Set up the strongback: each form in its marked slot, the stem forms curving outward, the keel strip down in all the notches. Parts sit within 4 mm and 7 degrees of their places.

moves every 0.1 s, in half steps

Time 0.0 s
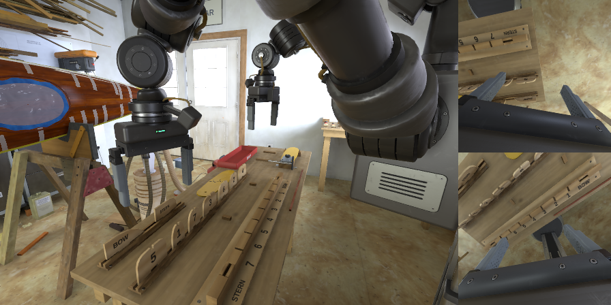C516 R531533435500600500572500569110e597448447 L471548342500600500428500431110e501466289

hold
R500496500 L500496500
R500486500e500488500 L500486500e500488500
R500474500e499474502 L502474501e500474500
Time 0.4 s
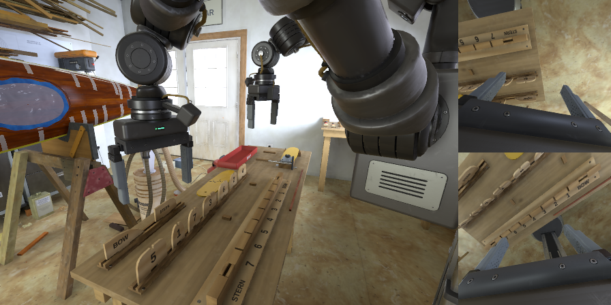C516 R531531435500600500572500569110e597447447 L471546342500600500428500431110e501465289

R502462501e499460502 L502462501e500460500
R502452501e503454499 L502452501e502454501
R502444501e504450495 L500444500e504450501
R502450501e503454499 L500448500e502454501
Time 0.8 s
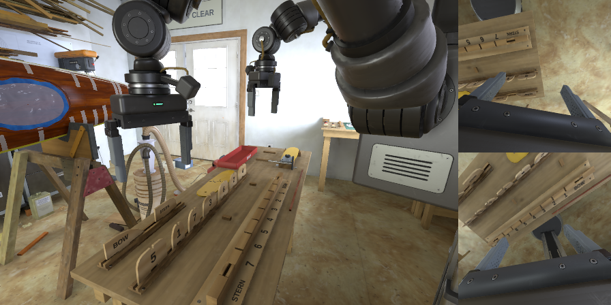C516 R531521435500600500572500569110e598438446 L471536342500600500428500431110e502455289

R500456500e500456500 L500454500e500456500
R500458500e500458500 L502458501e500458500
R500456500e500458500 L500458500e500458500
R500456500e500456500 L500456500e500456500
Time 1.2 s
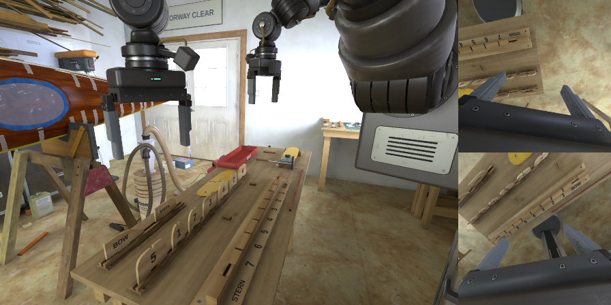C516 R531512435500600500572500569110e598429446 L471527342500600500428500431110e502446289

R502456501e500454500 L500456500e500454500
R502458501e499456502 L502458501e500456500
R502456501e499456502 L502456501e500456500
R500456500e500456500 L502456501e500456500
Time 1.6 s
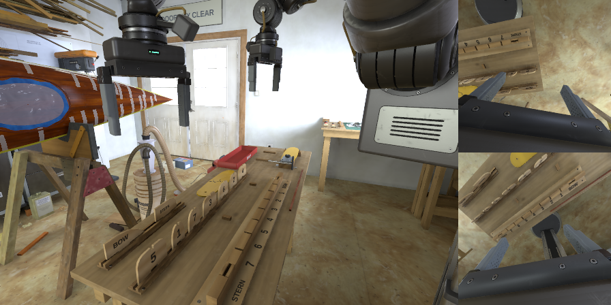C516 R531503435500600500572500569110e598420446 L471518342500600500428500431110e502437289

R500456500e500456500 L500456500e500458500
R500456500e500456500 L500456500e500458500
R500460500e499458502 L500460500e498458499
R502470501e496462505 L502470501e494464498
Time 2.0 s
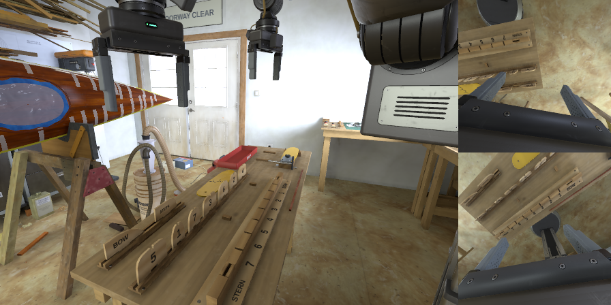C516 R531495435500600500572500569110e598411446 L471510342500600500428500431110e502428289

R502484501e496476505 L502482501e496478499
R500494500
hold
hold
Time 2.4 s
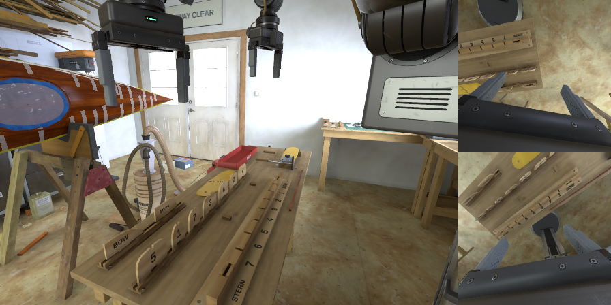C516 R531493435500600500572500569110e597408447 L471508342500600500428500431110e501425289

hold
hold
B500500498
B500500491
B500500480
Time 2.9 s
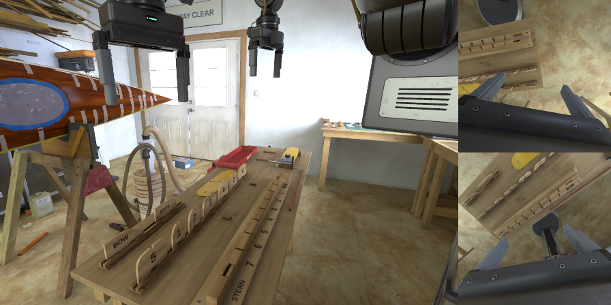C516 R532493435500600500573500568110e598408447 L471508343500600500427500432110e501425290

R501500504 L499500504 B500500469
B500500459
L502498507 B500500451
B500500443
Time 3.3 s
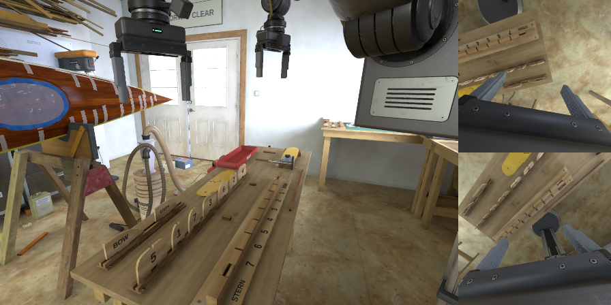C516 R540493446500600500581500559110e607408450 L468508362500600500419500441110e492425306

R504498501 B500500436
L502498501 B500500430
B500500425
L501498503 B500500423
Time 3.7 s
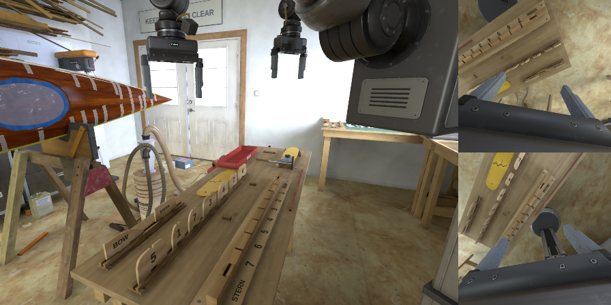C516 R559493462500600500591500541110e625407452 L470508395500600500409500459110e482425336

R503500503 B500500423
B500500422
B500500425
B500500428
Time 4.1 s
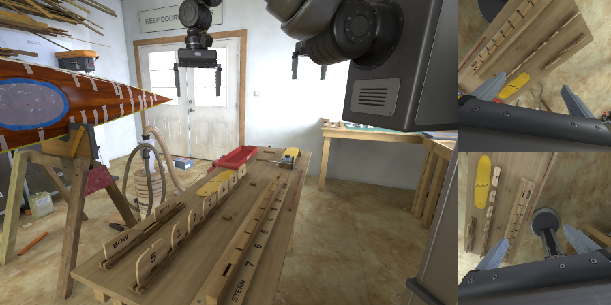C516 R583493476500600500598500518110e645407450 L481508431500600500402500482110e478425371

B500500432
B500500438
B500500446
L501500498 B500500455
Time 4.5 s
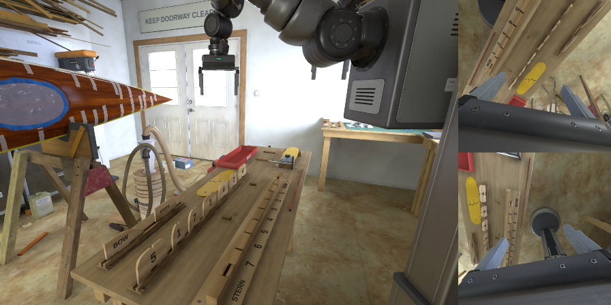C516 R604493482500600500600500499110e660407445 L496508458500600500400500501110e481425399

B500500465
R497498497 L497500495 B500500475
B500500485
R495500496 L495500496 B502500494
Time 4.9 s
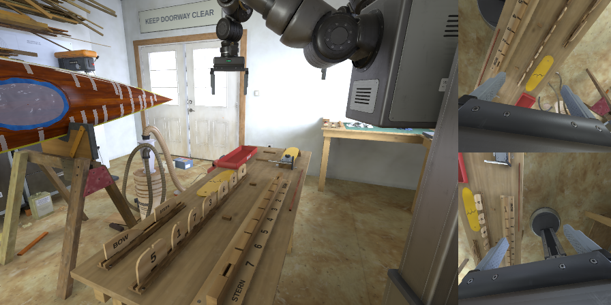C516 R614493483500600500600500491110e666407441 L504508468500600500400500509110e484425410

R496500499 B511500500
B526500501
L501502509 B541500500
B550500500
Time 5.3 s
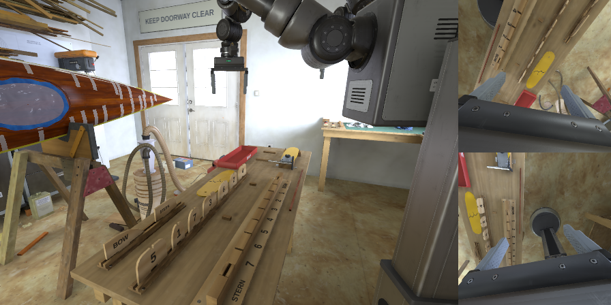C516 R614492491500600501600500491110e666407451 L504507476500600501400500509110e484425421

B553500500
B549500500
B540500500
B525500500
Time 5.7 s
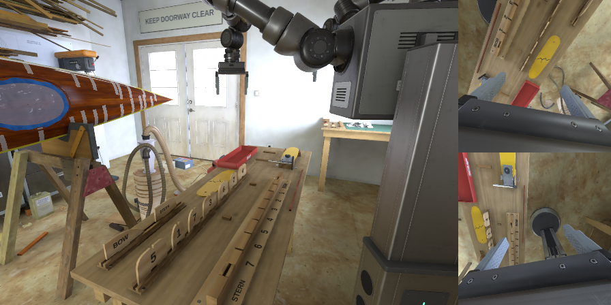C516 R616494517500600499600500491110e668408473 L506509502500600499400500509110e487425442

B510500501
B500500507
B498500518
B500500530
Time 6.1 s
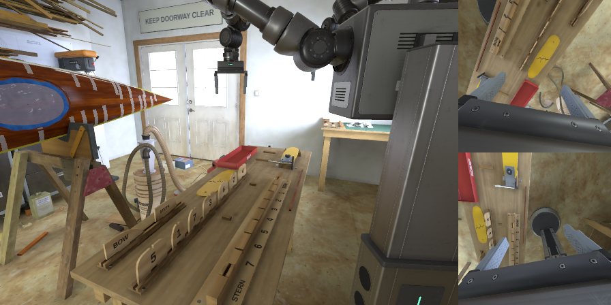C516 R614493516500600500600500493110e667408476 L504507498500600500400500507110e486425441

R496502505 L497502503 B501500541
B500500551
B500500559
R498498493 L498500493 B500500566
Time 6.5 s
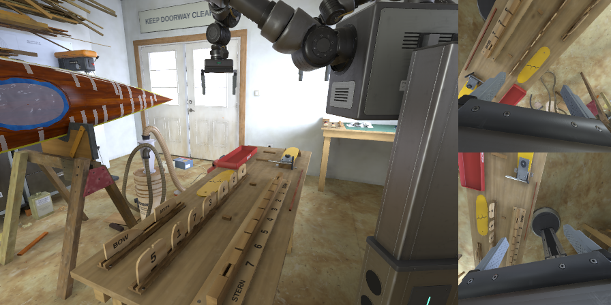C516 R596494514500600500600500508110e655408481 L491508480500600500400500492110e482425419

R499496489 B500500571
L502498492 B500500575
B500500576
B500500575
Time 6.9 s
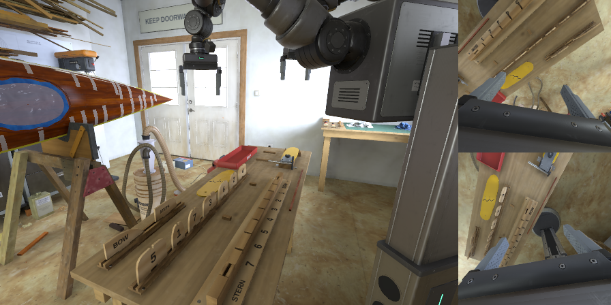C516 R572493502500600501595500531110e637408485 L477508445500600500405500469110e482426385

B500500573
B500500571
B500500564
B500500556
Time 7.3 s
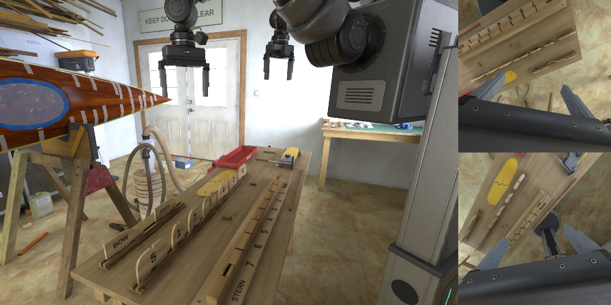C516 R552493488500600500586500550110e619408485 L472508412500600500414500450110e489426354

B500500547
L503498505 B500500538
B500500527
R503500505 L500498506 B500500516
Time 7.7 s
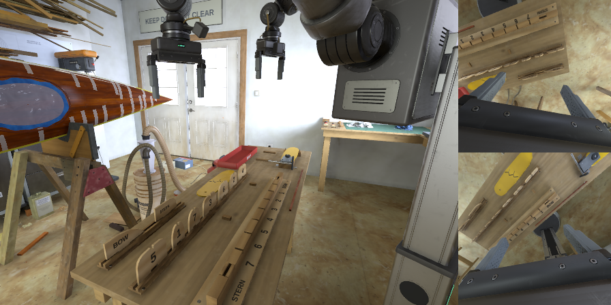C516 R542493478500600501580500560110e609408483 L472508393500600500420500440110e496426337

R505500506 L501498504
hold
hold
L501500503
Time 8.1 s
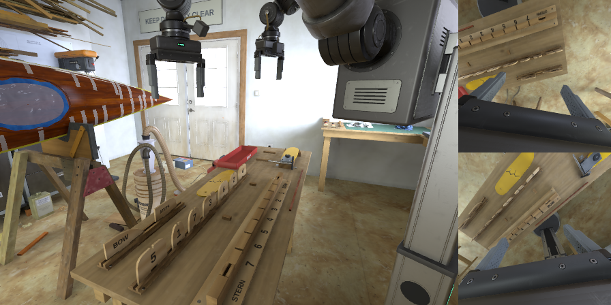C516 R542493478500600500579500561110e609408483 L472508392500600500421500439110e497425337

hold
R499500497
hold
hold
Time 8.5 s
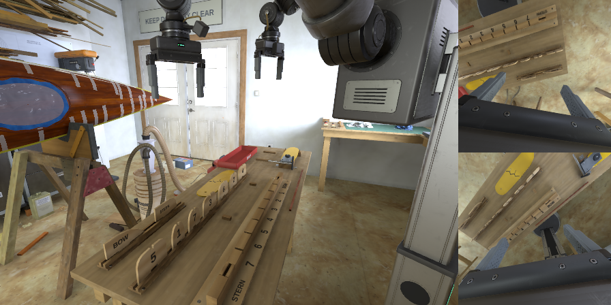C516 R542493478500600500579500561110e609408483 L472508392500600500421500439110e497425337

hold
hold
L500500500
L497504495
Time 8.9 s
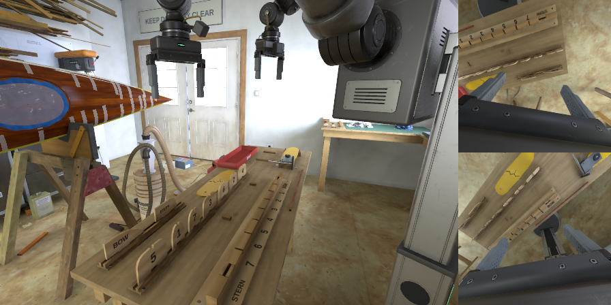C516 R542493478500600500579500561110e609408483 L472508392500600500421500439110e497425337

L495508488502500501500
L493512481504498499500
L493518475504498499500e505520470
L493526469505498497500e506524466
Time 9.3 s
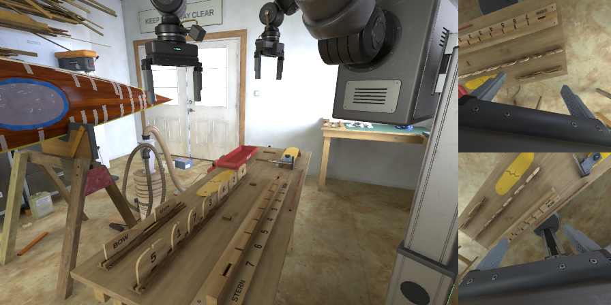C516 R542493478500600500579500561110e609408483 L470511388500600503421502438110e497429333

L492532466507500498500e506532462
L493540469507500498500
L495548469508502496500
L498558472508504496500
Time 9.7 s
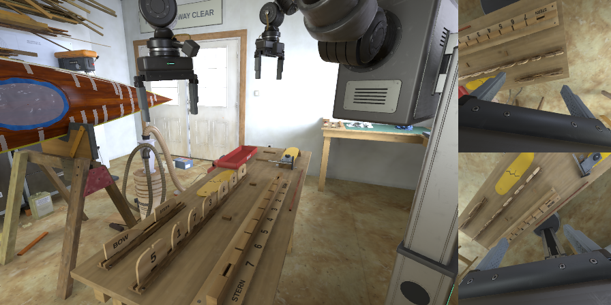C516 R542493478500600500579500561110e609408483 L469520381503600509421508439110e497437324

L501566477510506495500e497568461
L507572485510508495500e494576467
L512580495508512494500e487584475
L517582507508518494500e482584490
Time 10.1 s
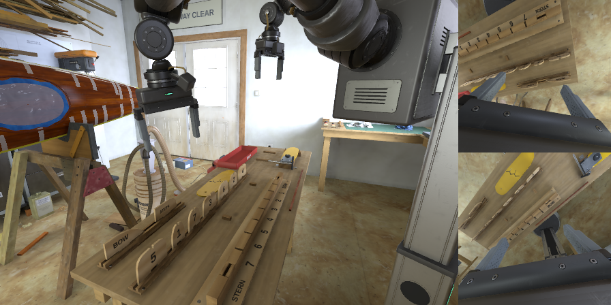C516 R542493478500600500579500561110e609408483 L470536379508599515417515446110e496453318

L519584521508522494500e480582498
L522582532508524496500e477576512
L525578539505528497500e473572521
L526574546504532499500e468570530
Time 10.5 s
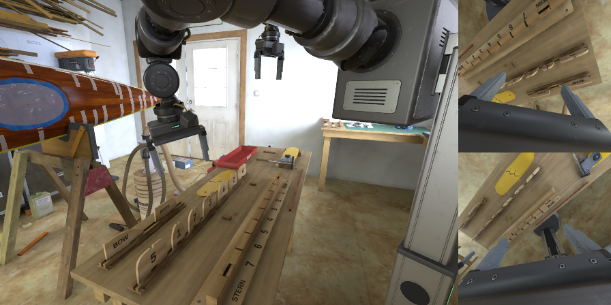C516 R542493478500600500579500561110e609408483 L475553386514597518409520463110e491469319

L524566551504534501500
L523558555503536503500
L519550554501538504500e467548553
L513542552498540506500e467536559
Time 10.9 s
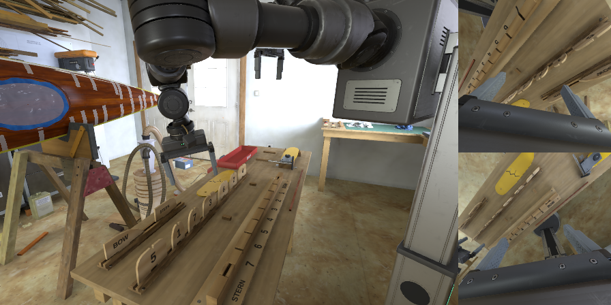C516 R542493478500600500579500561110e609407483 L479564397517597515402519489110e485481329

L507534550497540510500e466516563
L503524545496538511500e468500563
L499516537496536513500e474496557
L494510532494532513500e476488556
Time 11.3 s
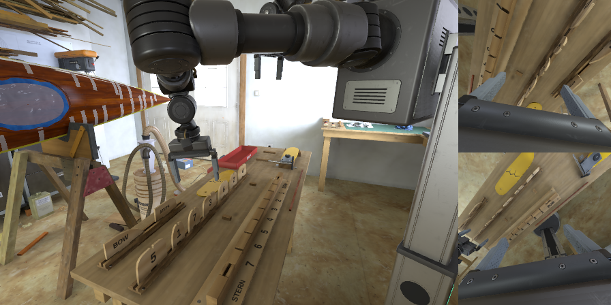C516 R542493478500600500579500561110e609408483 L479569405512599508402511515110e478482341

L490508524494530513500e480486552
L485502521494528513500e484486545
L485500516494524513500e486486540
L486498512495520511500e489486534
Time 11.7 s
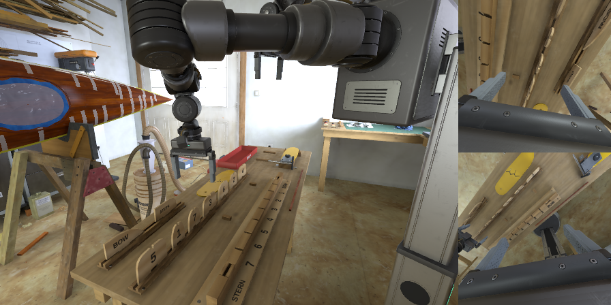C516 R542493478500600500579500561110e609408483 L476570410504600502406503533110e475479351

L487496508495514509500e492484525
L492496506496510507500
L495498503499506504500
L497498501499504502500
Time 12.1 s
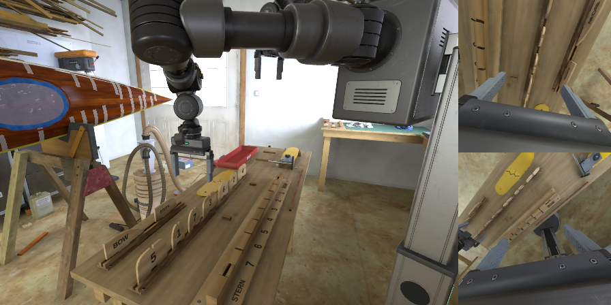C516 R542493478500600500579500561110e609408483 L474569411500600500408500540110e474477355

hold
hold
hold
L502520501500498500460
L502546501500498500460
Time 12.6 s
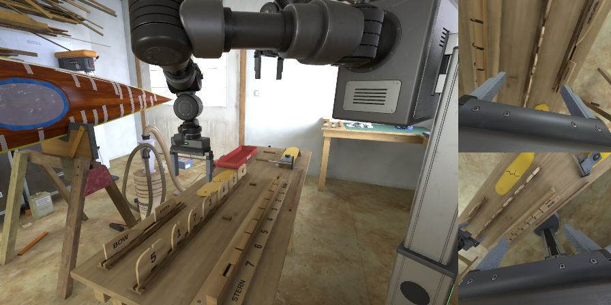C516 R542493478500600500579500561110e609408483 L474571411500600500408500540110e474478355

L500582500500500500460
L499608502500500500460
L500614500500500500460e498548533
L500604500502500501465e500544534
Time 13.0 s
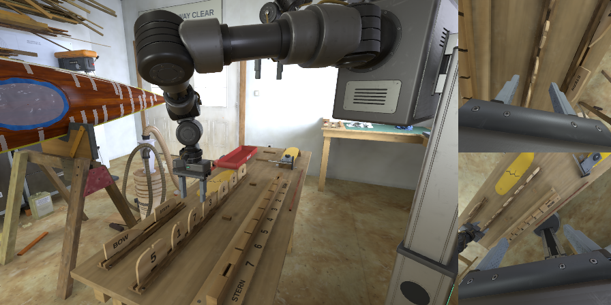C516 R542493478500600500579500561110e609408483 L474591411500600499408501539053e473487361

L502580501
L502552501
L503526499
hold
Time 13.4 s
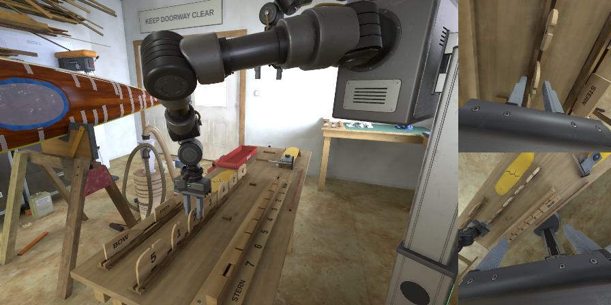C516 R542493478500600500579500561110e609407483 L474603411500600500408500540032e473492365

L500500500
hold
hold
R505488512500510500500 L500500500500500500468
R510476522500520500500 L500496500
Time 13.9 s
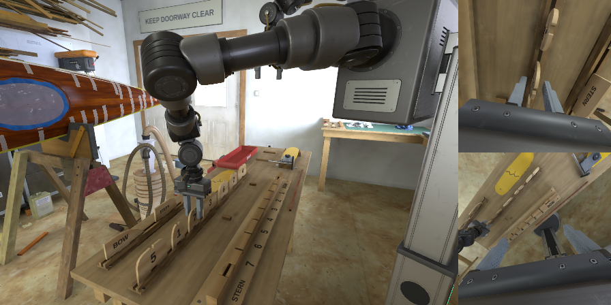C516 R542493479500600500581500559110e609407484 L474603411500600500408500540032e473492365

R515464534500528500500 L502480501
R519460539500532500500 L504458499500502500500
R520454544500536500500 L514432488500516500500
R521452546500540500500 L528416471500534500500
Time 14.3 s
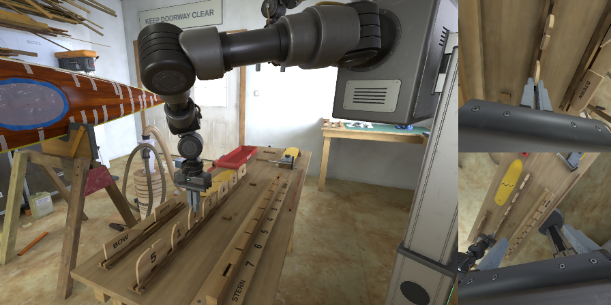C516 R545484487500600500592500540110e614404486 L475595410500600500410500543005e473488361

R520452544500540500500 L545420451500556500500
R520452544500538500500 L558434434498574499500
R518454543500538500500 L565452426498584499500
R517458541500536500500 L567466427500586500500
